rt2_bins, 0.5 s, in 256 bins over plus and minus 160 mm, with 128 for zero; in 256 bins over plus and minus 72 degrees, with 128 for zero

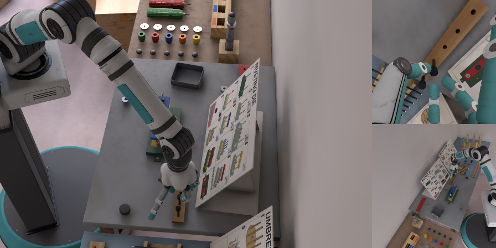R 399 -509 86, 0 0 -100, 75 -66 0, 26, tips 0 -21 146, 111 -36 131, 12 17 147, -12 17 147, -112 -37 129. Base. Camera 191 -1216 1346, 19 59 -79, 95 -31 0

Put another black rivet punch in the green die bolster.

0 128 127 113 128 128 128 229 128 131 128 128 128 128 126 125 128 130 125 128 128 128 128 128 128 128
